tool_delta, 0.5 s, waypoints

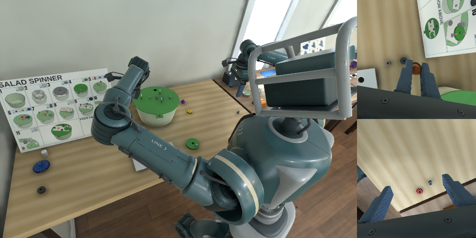R 330 492 786, 0 100 0, -19 0 98, 87. L -203 513 609, -41 91 -5, -7 2 100, 15. Base. Camera 695, 6 68 73, 100 -9 0

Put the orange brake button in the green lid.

R500500500500500500500 L424607465489500523485
